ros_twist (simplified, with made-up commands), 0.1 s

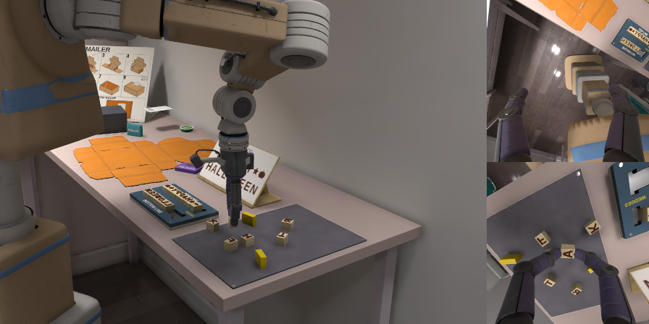R 278 -359 51, 0 0 -100, 82 57 0, 17, tips 0 -17 146, 0 16 147. L 282 202 368, 0 0 -100, 0 -100 0, 126, tips 0 75 146, 0 -74 147. Base. Camera -636 -821 515, 85 41 -32, 44 -90 1

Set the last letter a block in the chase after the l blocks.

right_twist: {linear: {x: 0.013, y: 0.097, z: 0.019}, angular: {x: 0.01, y: 0.00, z: 1.24}}
right_gripper: {position: 0.001}
right_thumb: {thumb_x: 0.000, thumb_y: 0.016, thumb_z: -0.009}
right_index: {index_x: 0.000, index_y: -0.017, index_z: -0.011}
left_twist: {linear: {x: -0.004, y: -0.004, z: 0.002}, angular: {x: 0.00, y: 0.00, z: 0.00}}
left_gripper: {position: 0.126}
left_thumb: {thumb_x: 0.000, thumb_y: 0.000, thumb_z: 0.000}
left_index: {index_x: 0.000, index_y: 0.000, index_z: 0.000}
cmd_vel: {linear: {x: 0.000, y: 0.000}, angular: {z: 0.00}}
